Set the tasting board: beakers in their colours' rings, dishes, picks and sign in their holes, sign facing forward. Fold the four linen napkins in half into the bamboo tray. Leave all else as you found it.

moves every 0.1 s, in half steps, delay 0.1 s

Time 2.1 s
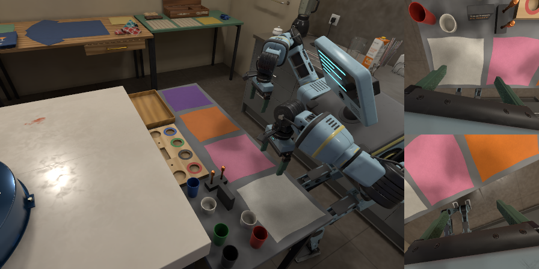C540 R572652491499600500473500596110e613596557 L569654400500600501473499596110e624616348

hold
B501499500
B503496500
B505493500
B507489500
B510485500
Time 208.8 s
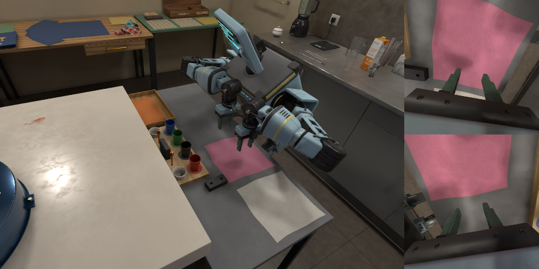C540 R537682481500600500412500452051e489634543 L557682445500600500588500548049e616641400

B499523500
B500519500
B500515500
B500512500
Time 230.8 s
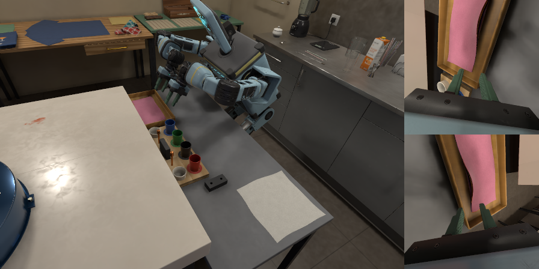C540 R444681561456586475425449458036e441637647 L464681525456586476576551541037e532629476

R522484501509500485500e505482487 L522484501509500485500
R521486502509500485503 L521484502509500485503
R518486501508500488500 L517488499507500486500
R515486500506500489503 L515486500506500489503
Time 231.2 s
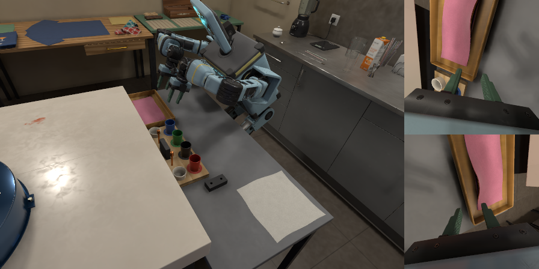C540 R449678561466592481419461455044e442633644 L469678526466592482581538544045e534628475

R515488500506500489500 L516490501507500490500
R512490501505500491500 L513490500505500491500
R509492500504500494500 L509492500503500492500
R507494501504500494503 L507494501502500495500
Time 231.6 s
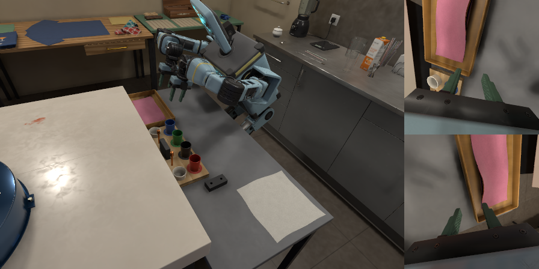C540 R452675561474595485417470454047e442632642 L472675526474595486584530545048e535627474

R506496499 L507496501502500495500
R504498500501500497500 L504496500503500497503
L502498499
R500500500
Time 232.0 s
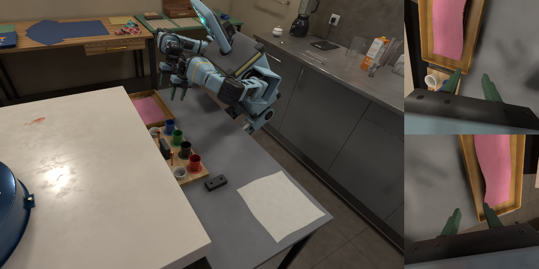C540 R454674561477596487416473453050e442632641 L473674526477597488585526546050e536627474

hold
hold
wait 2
R509502496502500499500 L509502496
R518502492501500497500 L518502492501500497500
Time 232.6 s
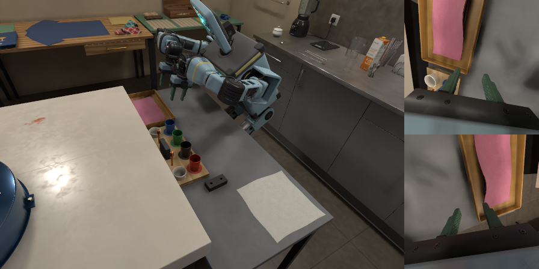C540 R454674561477597487416474453050e442632641 L473674526477597488585526546051e536627474

R529504487503500497500 L529504487502498495500e522496486
R536506483503500497500 L538506482502498495500
R547508478504502494500 L549508477502500495500
R558508473503502492500 L557508471504500494500
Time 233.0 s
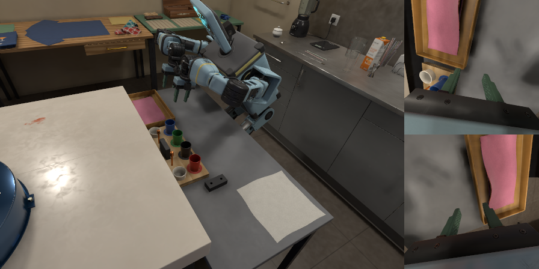C540 R460675559479597489415476453050e443631636 L479675523480597489585523547051e540627471

R566510467505500491500 L565510468505500491500
R572510465505500491500e518496439 L573510467506500489500
R576510465505500491500e521494440 L576510465506500489500
R576510465505500491500e523500439 L577510462505500491500
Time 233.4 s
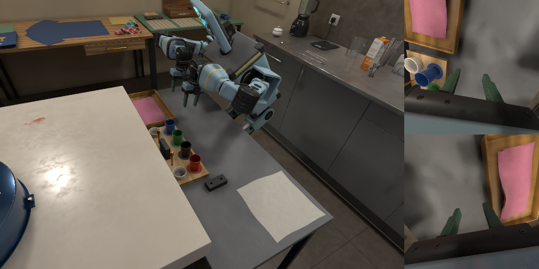C540 R474677552486599492413484453050e446631624 L494677516486599492587516547051e552630463

R573512467505500491500e525502440 L574512464505500491500
R569510468505500491500e527502444 L571512467505500491500
R563508469505500491500e527502448 L564508471505500491500
R558508473505500491500 L558506473505500491500
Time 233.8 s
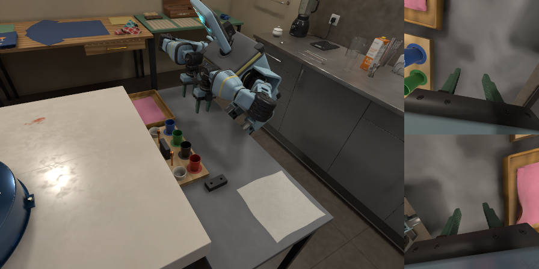C540 R490679544492600496412491452050e452631610 L510680508492600496587509548051e569635457

R549508477503500492500 L551508477503498492500
R544508480502500495500 L544508480501498493500
R536506481502500495500 L535506484502500495500
R529504487 L528504485502500495500
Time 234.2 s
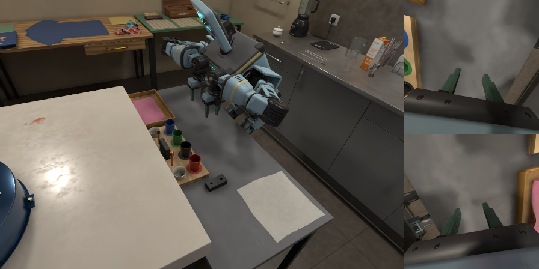C540 R502681539497600499412497452050e457632601 L522681503497600498587503549051e582638455

R522502490501500497500 L521502488
R516502492 L516502492501500497500
hold
L502500499
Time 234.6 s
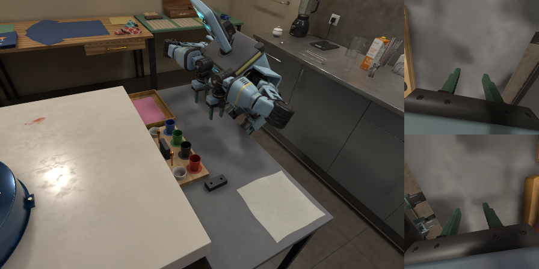C540 R507682537500600500412500452050e460633597 L527682501500600500587500549051e588640455

R500500500
hold
hold
B500501500
B500503500
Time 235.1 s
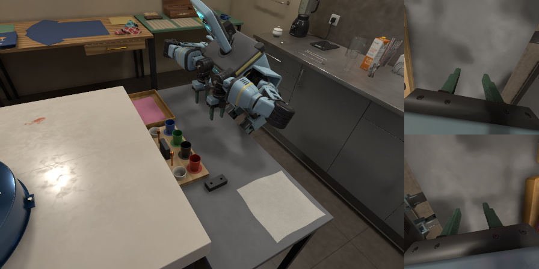C540 R507682536500600500412500452050e460633597 L527682500500600500587500549051e588640455

B500506500
B500508500
B500511500
B500513500
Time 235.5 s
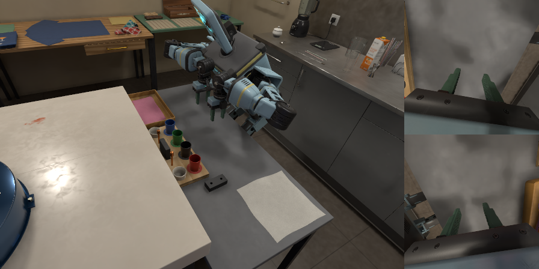C540 R509682534500600500412500452050e461633595 L528682498500600500587500549051e589640453

B500515500
B500517500
B500519500
B500522500
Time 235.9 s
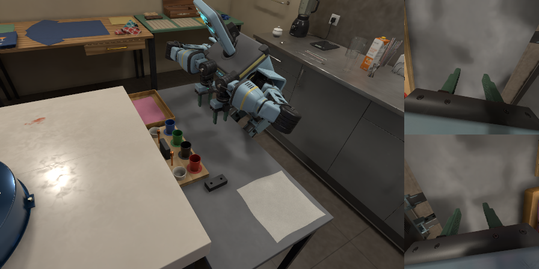C540 R512682528500600500412500452050e464633589 L532682492500600500587500549051e592640448

B500524500
B500525500
B500527500
B500529500
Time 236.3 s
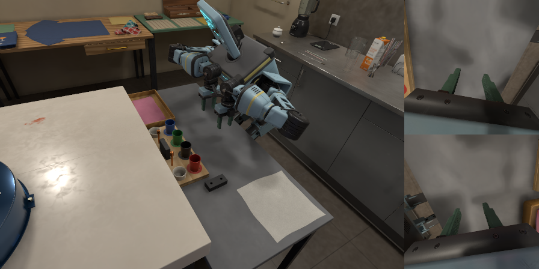C540 R517682518500600500412500452050e469633580 L537682482500600500587500549051e597640438

B499531500
B499532500
B500533499
B500534499
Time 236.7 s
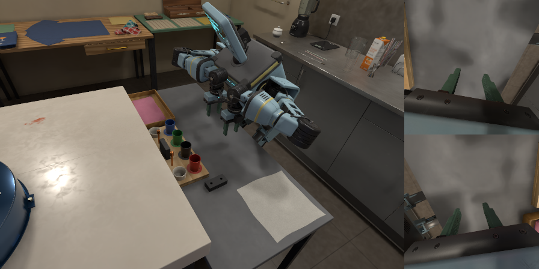C540 R524682506500600500412500452050e476633568 L544682470500600500587500549051e603640427

B500536500
B500537500
B500537500
B500538500
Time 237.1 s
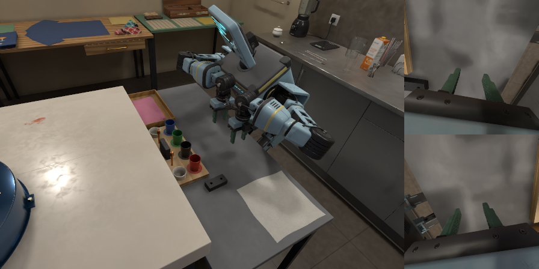C540 R531682492500600500412500452050e483633555 L551682456500600500587500548051e611640413

B500539500
B500539500
B499539500
B499540500
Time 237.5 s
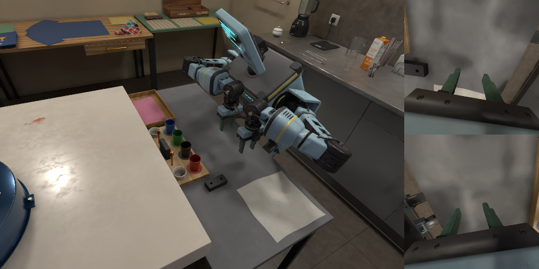C540 R540682477500600500412500452050e491633540 L559682441500600500587500548051e619640398

R500500500 B500540500
B500539500
B500539500
B500539500
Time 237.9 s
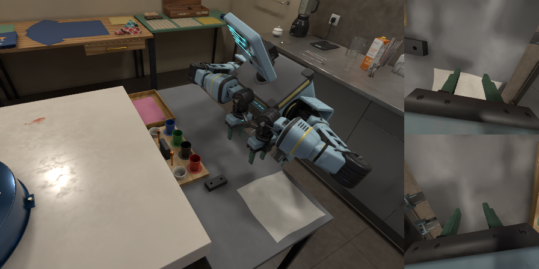C540 R548682462500600500412500452050e500633524 L568682426500600500587500548051e627640382

B500538499
B500537499
B500536500
B500535500
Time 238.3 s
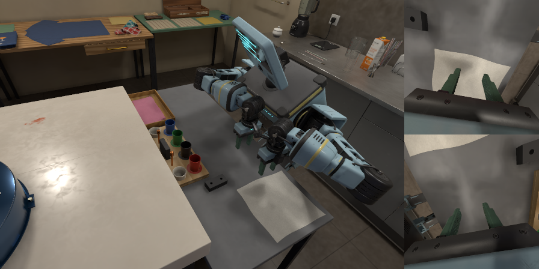C540 R556682447500600500412500453050e508633510 L575682411500600500588500548051e635640368

B500534500
B500533500
B499532500
B499530500
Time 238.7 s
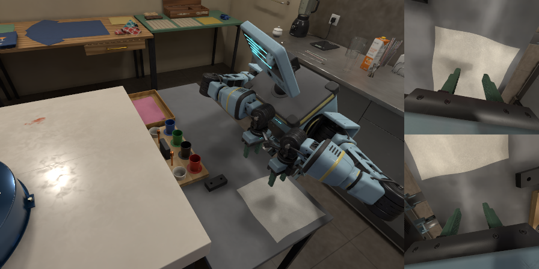C540 R563682434500600500412500453050e515633496 L583682398500600500588500548051e642640354

B500528500
B500527500
B500525500
B500523500
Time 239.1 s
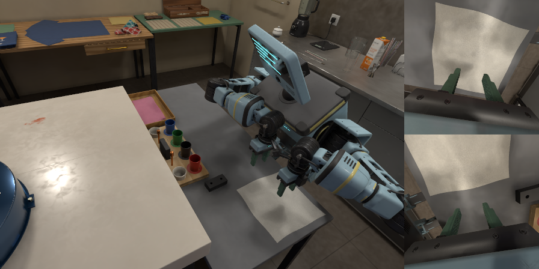C540 R569682423500600500412500453050e522633485 L589682387500600500588500548051e649640343

B500521500
B500519500
B500517500
B500515500
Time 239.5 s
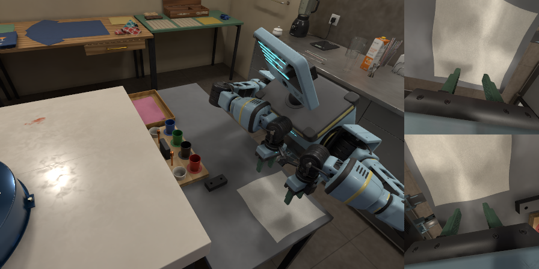C540 R573682415500600500412500453050e526633477 L593682379500600500588500548051e653640335

B500512500
B500510500
B500507500
B500505500
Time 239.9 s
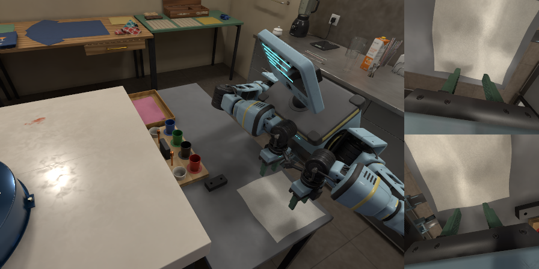C540 R576682411500600500412500453050e529633472 L595682375500600500588500548051e656640330

hold
hold
hold
hold
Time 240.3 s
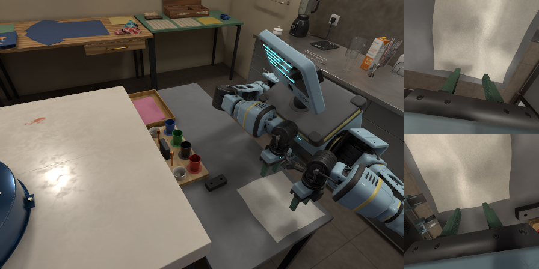C540 R576682410500600500412500453050e529633471 L596682374500600500588500548051e656640328

hold
R502506499 L502506499
R503514497 L503514497
R505524496 L505524496
R504530494 L506530495
